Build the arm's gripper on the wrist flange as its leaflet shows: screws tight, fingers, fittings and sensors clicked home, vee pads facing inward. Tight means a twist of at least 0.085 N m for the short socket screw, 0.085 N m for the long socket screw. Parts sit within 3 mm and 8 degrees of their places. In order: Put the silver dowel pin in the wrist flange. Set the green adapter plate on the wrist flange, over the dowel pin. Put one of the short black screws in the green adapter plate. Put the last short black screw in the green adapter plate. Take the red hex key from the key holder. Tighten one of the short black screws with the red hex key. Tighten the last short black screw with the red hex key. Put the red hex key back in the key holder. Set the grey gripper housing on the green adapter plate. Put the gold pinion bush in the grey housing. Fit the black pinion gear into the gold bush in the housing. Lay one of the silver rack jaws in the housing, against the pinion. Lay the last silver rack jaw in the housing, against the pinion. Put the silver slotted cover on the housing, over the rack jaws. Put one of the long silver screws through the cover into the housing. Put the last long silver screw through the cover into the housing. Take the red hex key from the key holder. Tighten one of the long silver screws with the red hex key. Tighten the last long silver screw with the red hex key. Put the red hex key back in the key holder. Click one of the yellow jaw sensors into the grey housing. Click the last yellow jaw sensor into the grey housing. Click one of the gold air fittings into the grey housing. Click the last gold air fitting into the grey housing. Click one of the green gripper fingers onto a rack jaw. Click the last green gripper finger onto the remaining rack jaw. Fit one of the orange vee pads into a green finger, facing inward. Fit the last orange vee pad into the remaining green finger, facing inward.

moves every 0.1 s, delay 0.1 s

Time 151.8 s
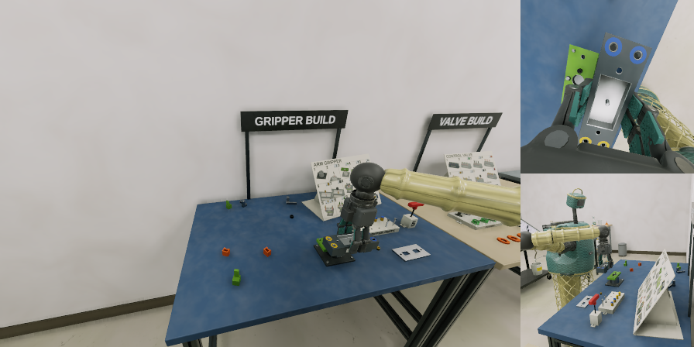C523 R575609362500600501521501402056e669553287

hold
hold
hold
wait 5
R496498513
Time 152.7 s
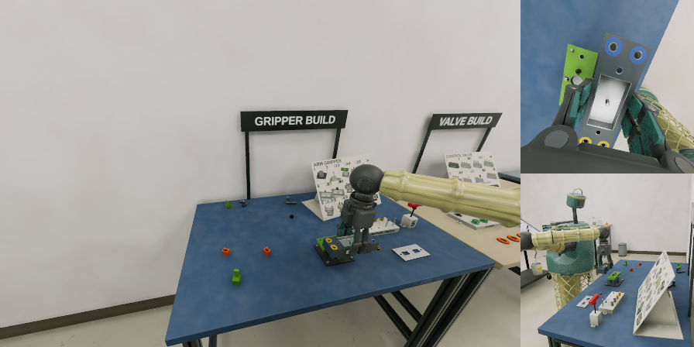C523 R575610362500600500521500402056e669553287

R493498526
R491499533
R492500531500501500500e486495523
R495503521
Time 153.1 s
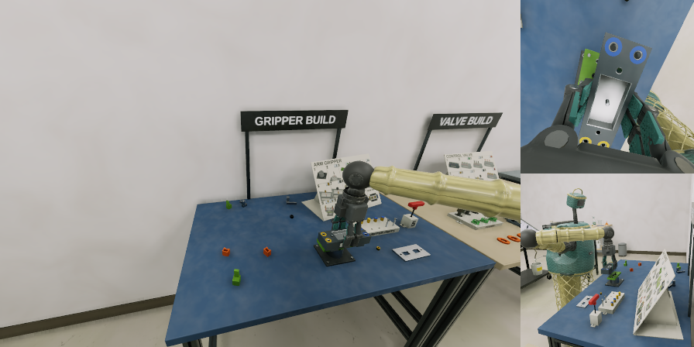C523 R572610374500600500521500402056e663549297

R497506510
R498505504
R498503501
R499502499
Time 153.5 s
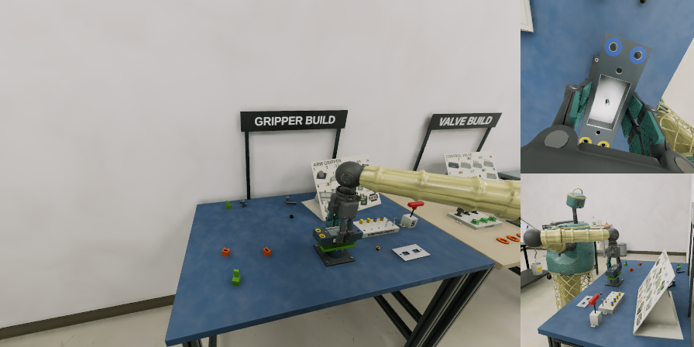C523 R571613378500600500520500402056e661550299

R499501499
R499501499
R499501499
R500502499
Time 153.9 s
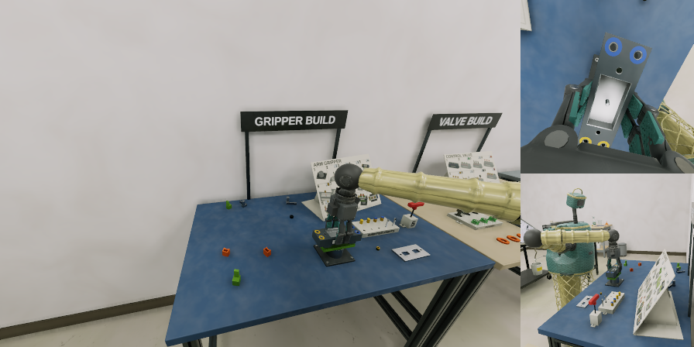C523 R571615378500600500520500402056e661550299

R499503500
hold
hold
R499501500500500500512
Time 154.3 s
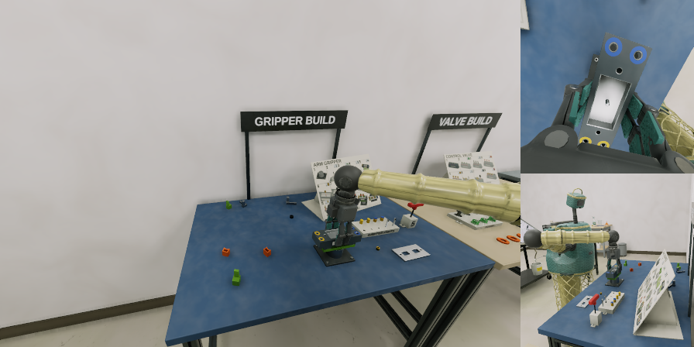C523 R571616378500600500520500402056e661551300

hold
hold
hold
hold
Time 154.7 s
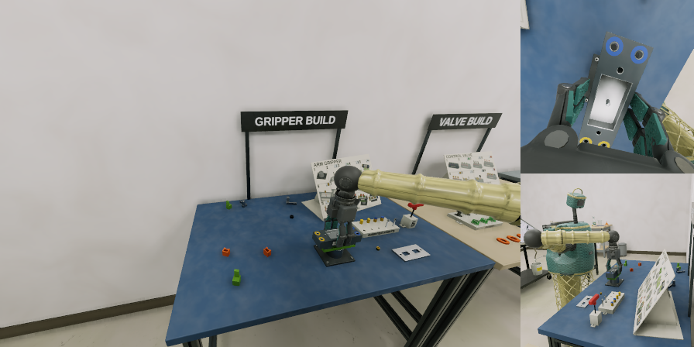C523 R571616378500600500520500402068e661551300

R500500500
hold
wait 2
R500486499
R503473499500498501482
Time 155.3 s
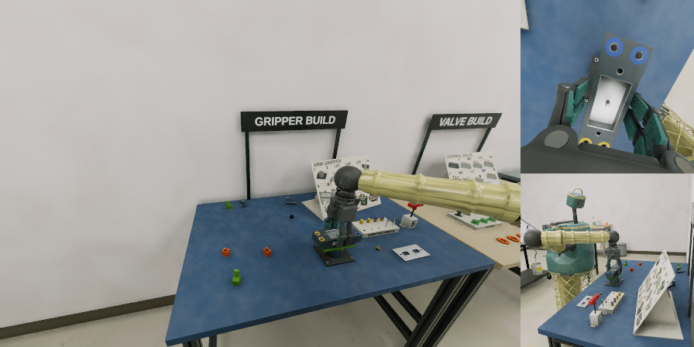C523 R571614378500600500520500402068e661550299

R518467495498487505500e512506482
R534468491496474510500
R546476489494466512500
R549484488492463512500
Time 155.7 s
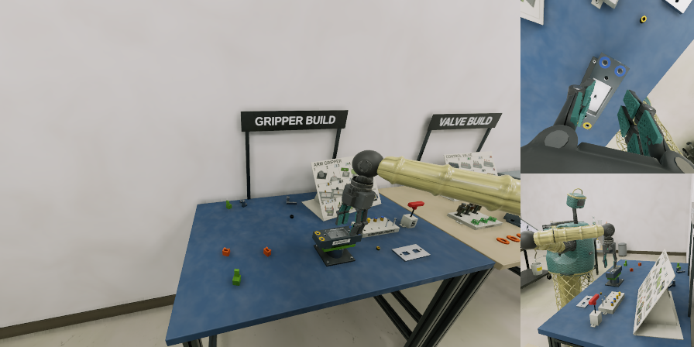C523 R582602376491599495546500411050e666552292

R550493487490462511500
R552503485488461510500
R549518486488465508500e506518495
R539537489490472505500
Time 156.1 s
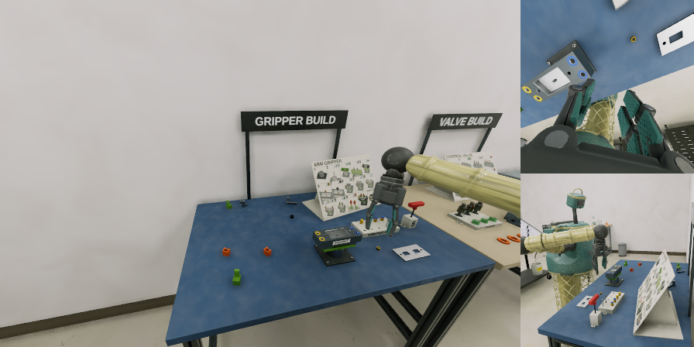C523 R607602369484594470590501456050e673562282

R524545493493482502500
R511540496496491501500
R503528498
R500515500500499499500
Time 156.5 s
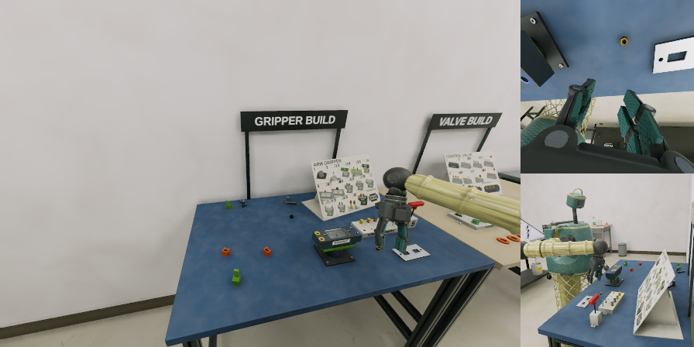C523 R614619367487591461596501471050e674567282

R499507500
R498503500
hold
hold
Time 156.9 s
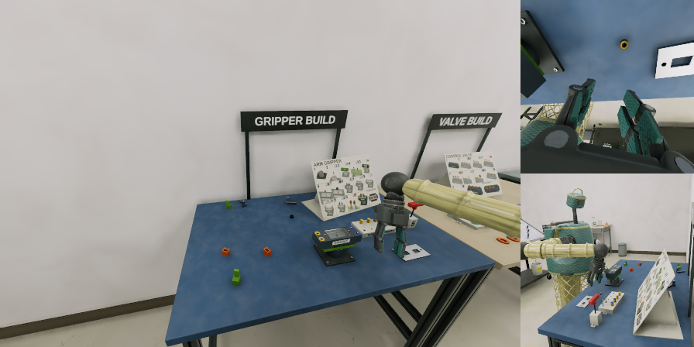C523 R613621367488591461596500472050e674567282

R499499500
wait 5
R502505509500500500478
R505511518
R507515523
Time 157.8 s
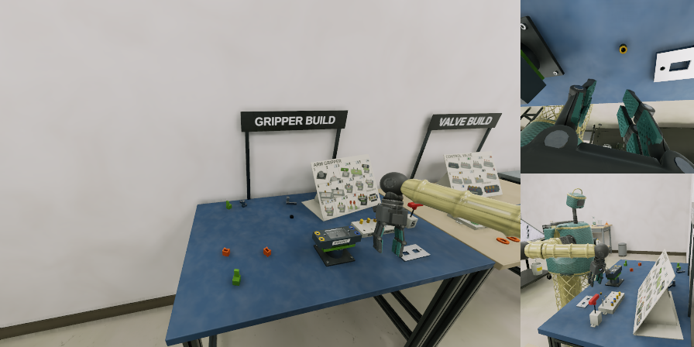C523 R615624371488591461596500472029e672567285

R508516523
R506516518e494504514
R504514513501500499500
R502510507
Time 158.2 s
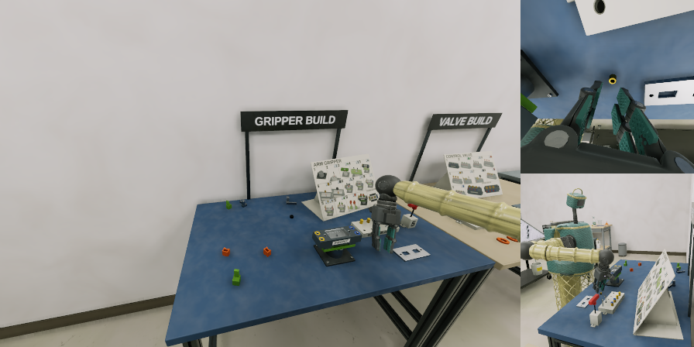C523 R617630379488591460596500472028e670567291

R499505502
R498502500
hold
R500500500
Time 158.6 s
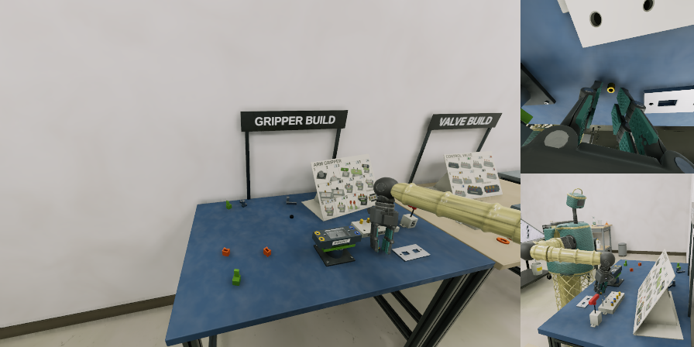C523 R617632381489591461596500472028e669568292

R500500499500500500472
hold
hold
hold
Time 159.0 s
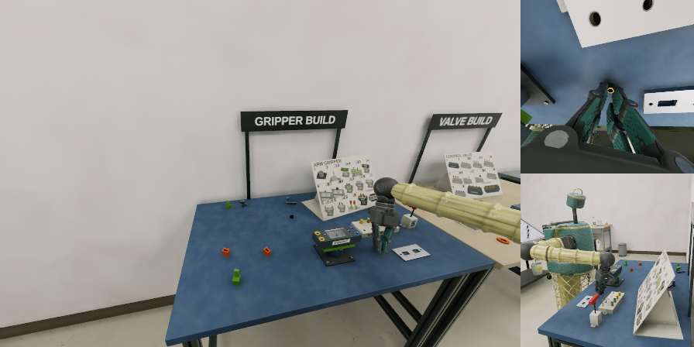C523 R618633380489591461596500472010e669568292

hold
hold
R499484500
R498467500
R492451499500498500500
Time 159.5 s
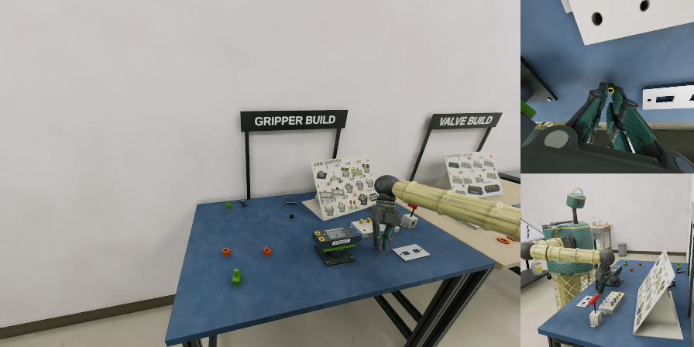C523 R617626380489591461596500472010e669565291

R484442498500495500500e495484504
R471445498500491500500e490482512
R458455496499487500500e485477518
R446472495499484500500e477464523
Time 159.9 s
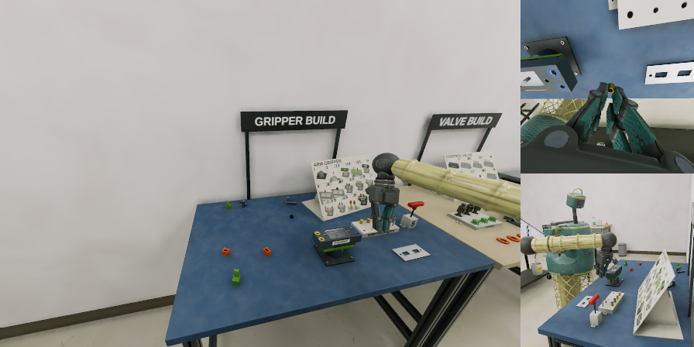C523 R608605380492592461598500482010e667560294

R438486494499482500500e472459525
R437497493500481500500
R442504494500482500500
R456510495500487501500
